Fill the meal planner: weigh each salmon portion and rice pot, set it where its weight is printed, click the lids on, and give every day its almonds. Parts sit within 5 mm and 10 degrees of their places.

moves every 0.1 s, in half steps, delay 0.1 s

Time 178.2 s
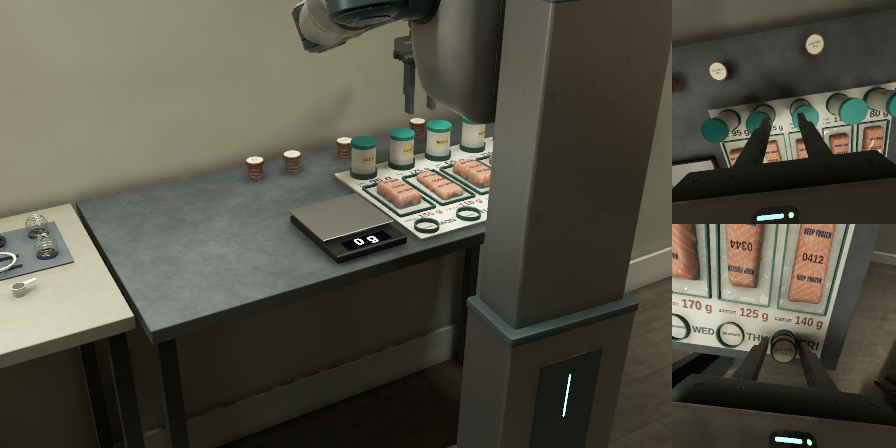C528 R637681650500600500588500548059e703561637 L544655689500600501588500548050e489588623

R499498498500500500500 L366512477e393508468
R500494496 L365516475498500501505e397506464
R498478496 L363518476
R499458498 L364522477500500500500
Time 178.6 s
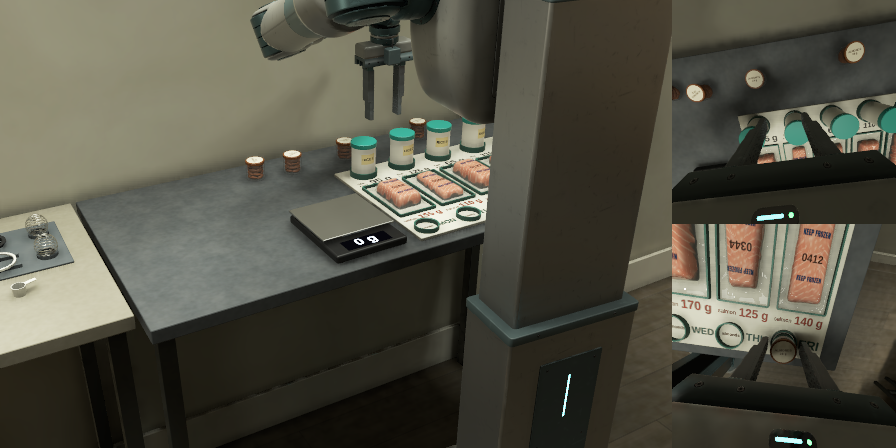C528 R637680650500600500588500548059e703561637 L522658685500600500588500548064e471589616

R492432506 L364524477
R481412516 L366526477
R459406535 L366526477
R438412556 L366526478e428500454
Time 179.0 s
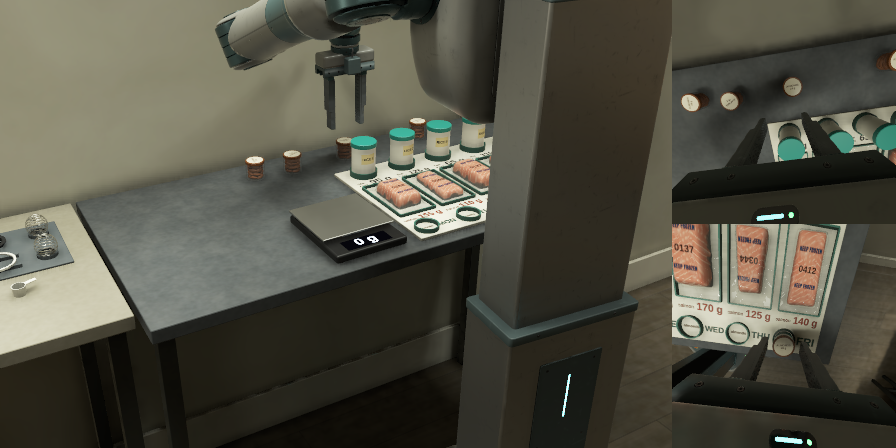C528 R635668653500600500588500548059e706557634 L500662682500600500588500547064e456591608

R417428574500502500500 L368528478
R407444585500502500503 L372528480
R401458590500504500500e414494595 L395524483
R399468591e405494595 L420516484
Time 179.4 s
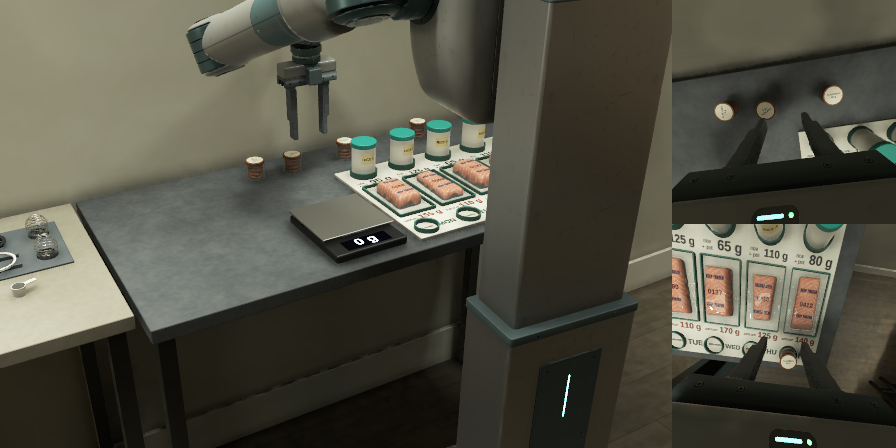C528 R623658664500600500588500547062e700556642 L481666679500600500588500548064e447591602

R398476594500504500500e398492594 L453508489
R398484594e397492588
R398490594500504500500
R396492595502504499503
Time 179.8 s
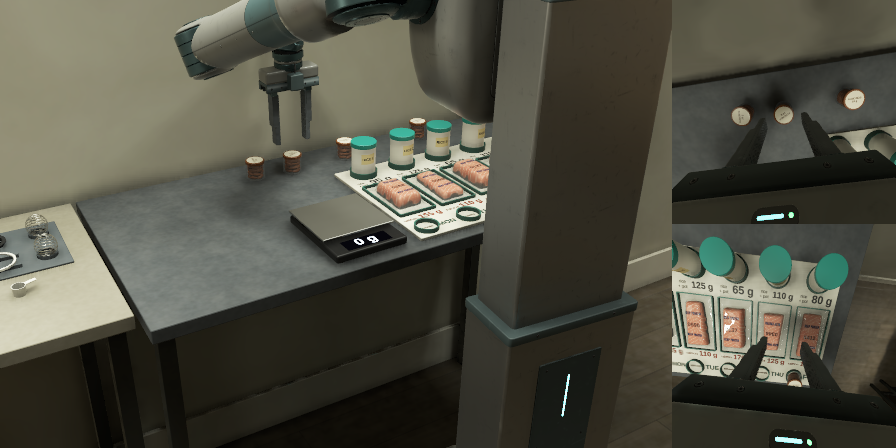C528 R606655680500600499589500545062e684555657 L474668677500600500588500547064e443591598

R396494595
R396500595503504501500
R396504595
R396506595503504501500
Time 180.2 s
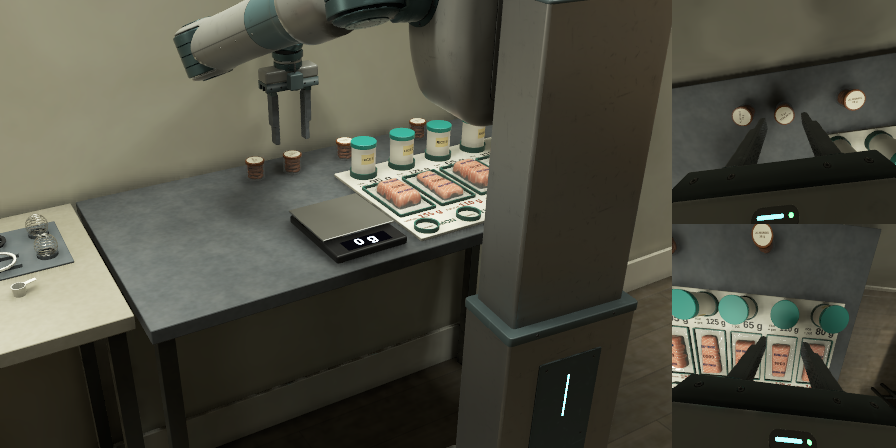C528 R587655698500600499590500543065e661556670 L473668677500600500588500548064e443592598

R398510594
R398516594502504499500e369520537
R400522593
R400526593503504501500
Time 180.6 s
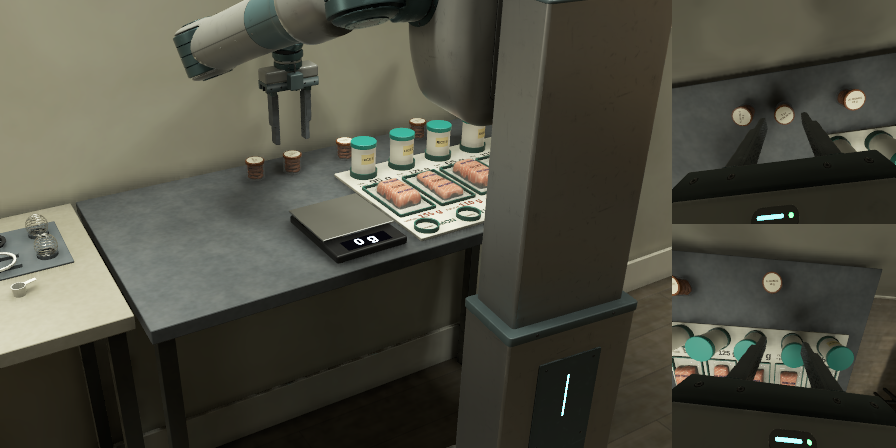C528 R570657713501600499591500541065e641559677 L473668677500600500588500548064e443591598

R403534589
R411544583
R432546563
R455546541
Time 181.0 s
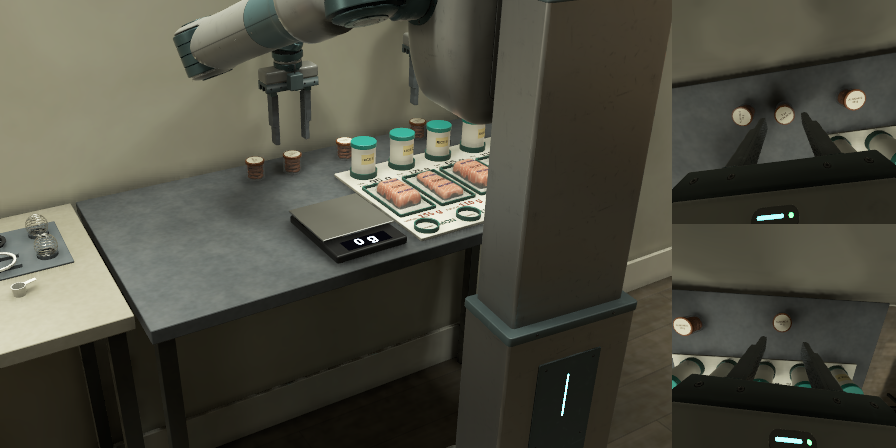C528 R555664727500600499592500540065e618566678 L473668677500600500588500548064e443591598

R479532521
hold
hold
hold
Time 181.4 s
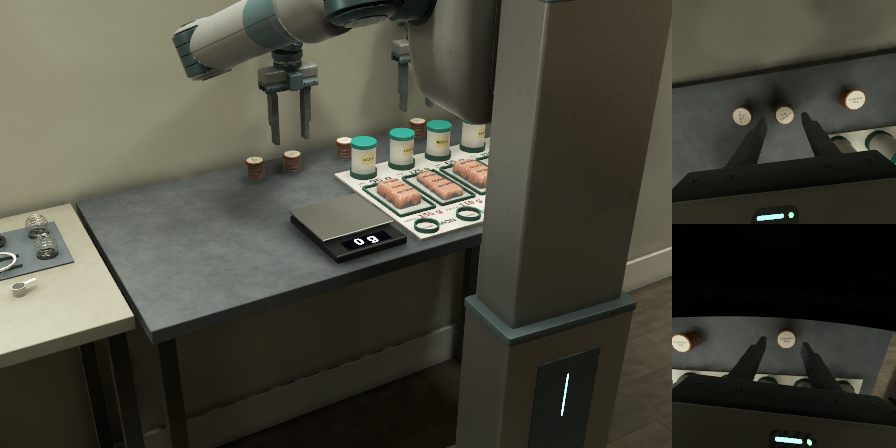C528 R552668730500600500592500540065e612570677 L473668677500600500588500548064e443591598

hold
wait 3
R503498496 L502498499
hold
R503496496
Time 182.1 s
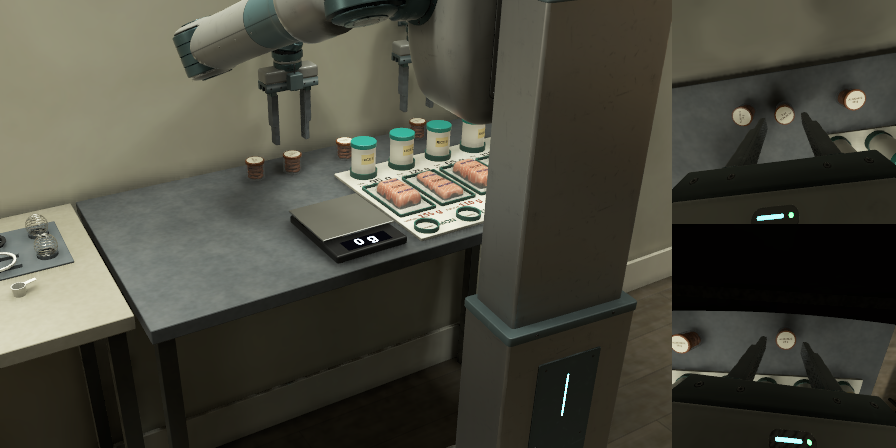C528 R552668730500600500592500540065e613570677 L473668677500600500588500548064e443591598

hold
hold
hold
R501512497 L501512497
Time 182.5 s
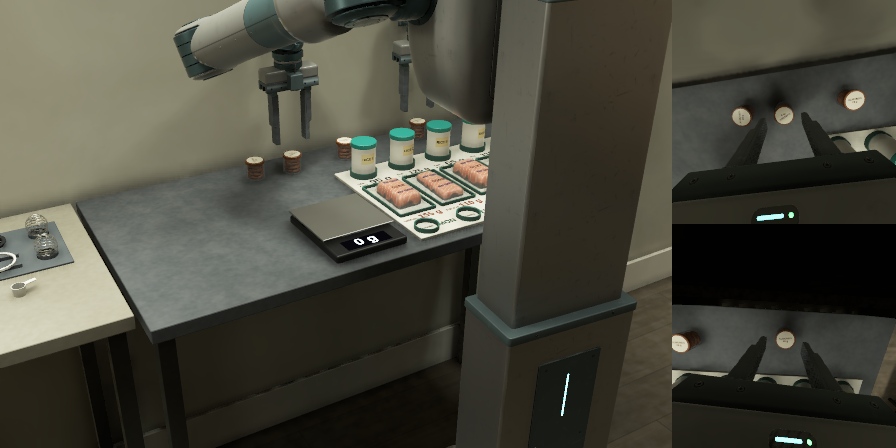C528 R552668730500600500592500540065e613570677 L473668678500600500588500548064e443591598

R504528498 L501528497
R505554497 L501554497
R506570499 L501570497
R504570498500500500500 L501570497
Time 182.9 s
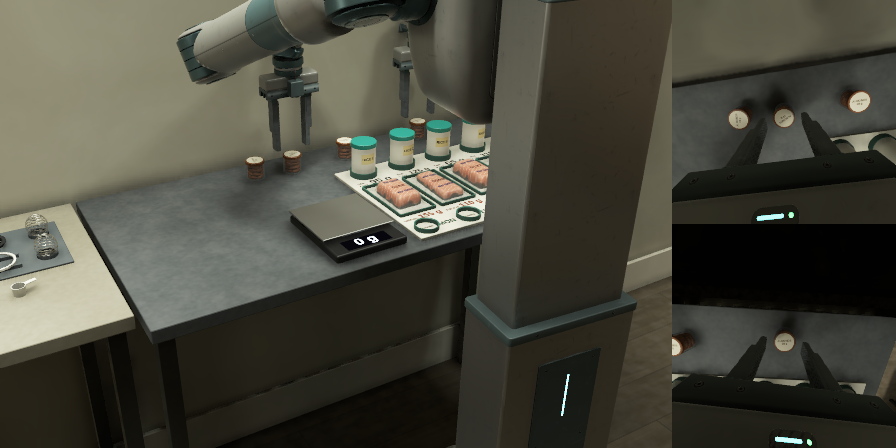C528 R553675730500600500592500540065e611575676 L473675678500600500588500548064e445595598

R501556497 L503558496
R501532497 L501534497
hold
hold
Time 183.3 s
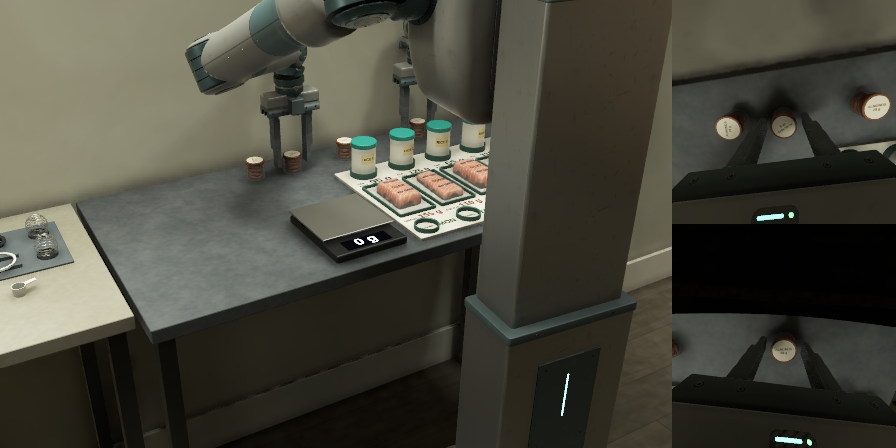C528 R553683731500600500592500540065e608580674 L474683678500600500588500548064e448598598

hold
R501498497500500500470 L501498497500500500470
hold
R500498496
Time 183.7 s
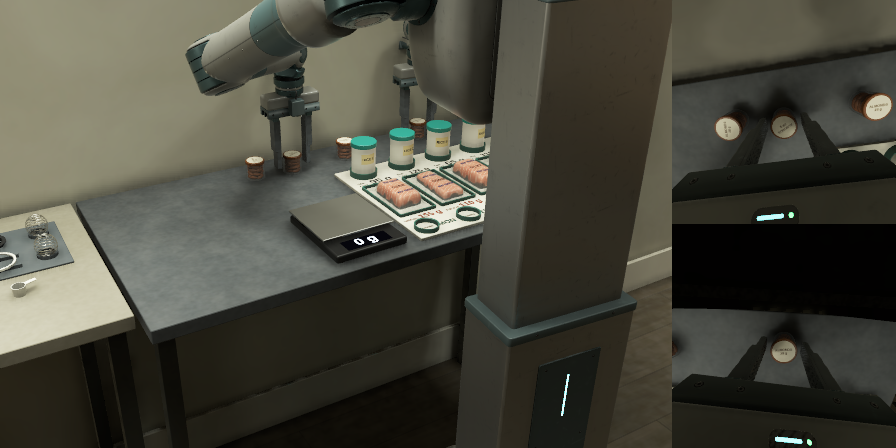C528 R553683731500600500592500540043e607580674 L474683677500600500588500548042e448599598

hold
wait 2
R501494497 L499494498
R501478497 L501480497
R503456496 L506464493e491480504
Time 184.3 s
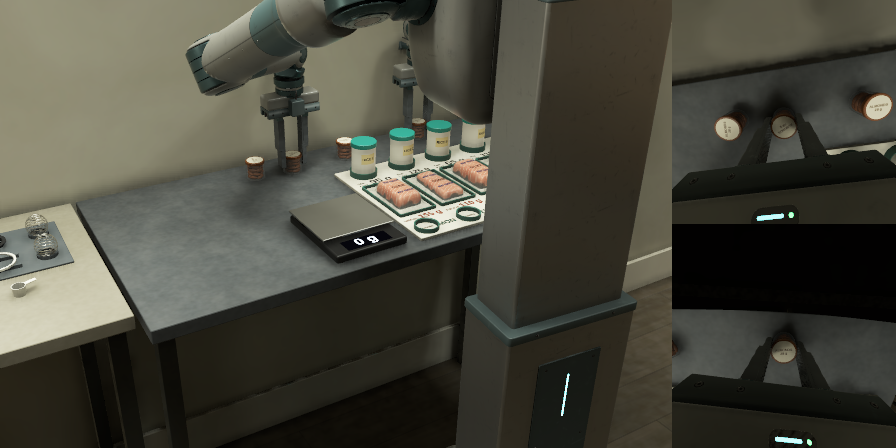C528 R553683730500600500592500540043e608579675 L474683677500600500588500548042e447598598

R502420495 L523450474
R505392487 L543444449
R511378466 L566446423
R519380442 L580452406
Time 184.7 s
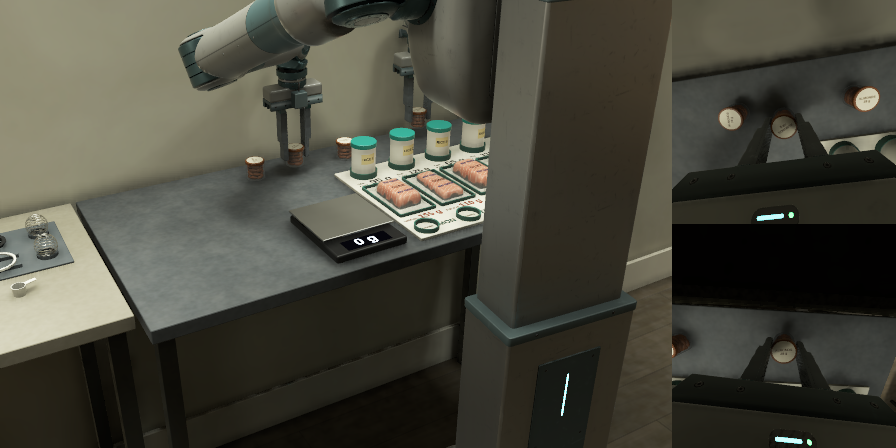C528 R553671730500600500592500540043e615569677 L478676673500600501588500548042e442596595

R530400413e587426508 L591460396
R540422391498498501500 L595466392
R545448375497496499500 L599472390
R548468367 L598476388e503520488
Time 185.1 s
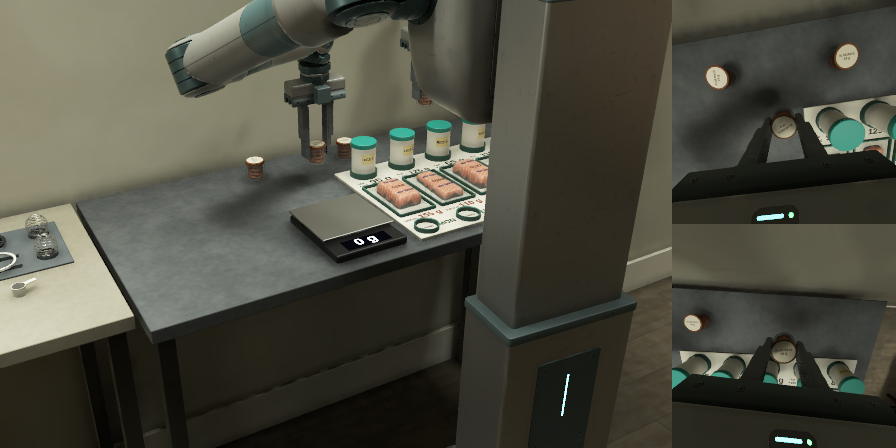C528 R557656719500600501592500540043e628560679 L490670659500600501588500548042e440598591

R549484363497496499500 L598482388
R548494361 L598484388
R546502362497496499500 L598488388
R546508362497496499500e557500485 L598490388
